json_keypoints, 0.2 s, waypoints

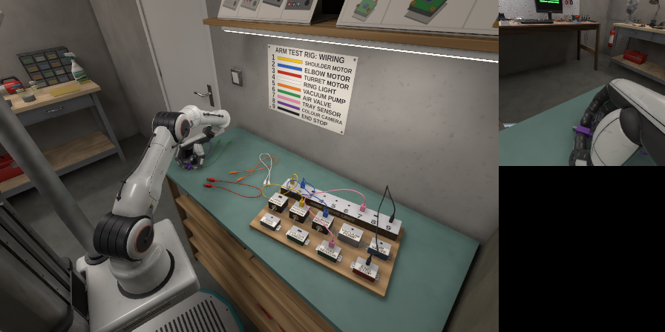R 367 463 0, -38 -37 -85, -75 67 4, 6, tips 24 47 154, 25 86 156, 9 62 106, -14 57 94, -30 56 84. Base. Camera 156 -543 731, 38 70 -60, 85 -52 -7
{"arm": {"points": [411.8, 507.1, 101.6, 376.3, 454.2, -0.9, 357.2, 471.3, 0.1], "thumb": [24.3, 47.2, 154.5], "index": [25.1, 86.3, 156.4], "middle": [9.2, 62.1, 105.5], "ring": [-14.0, 57.0, 93.5], "little": [-30.5, 55.5, 84.4]}, "base": [0.0, 0.0, 0.000]}

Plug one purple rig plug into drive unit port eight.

{"arm": {"points": [411.6, 506.7, 98.2, 376.7, 453.1, -4.3, 355.8, 471.6, -3.1], "thumb": [21.7, 45.5, 155.7], "index": [24.4, 86.2, 156.3], "middle": [9.1, 62.2, 105.8], "ring": [-14.1, 56.9, 93.6], "little": [-30.1, 55.6, 84.5]}}
